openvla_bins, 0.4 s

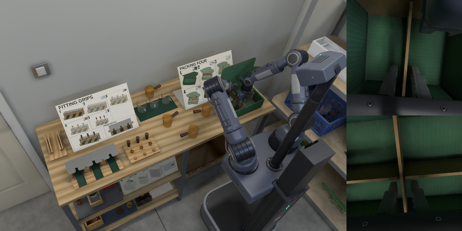R 458 -85 1927, -5 64 77, 87 -35 34, 22. L 351 -66 1907, 19 52 84, 48 69 -54, 22. Base. Camera 2323, 5 -64 -77

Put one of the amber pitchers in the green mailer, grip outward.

129 121 119 128 128 128 52 126 121 118 128 128 128 52 128 128 128
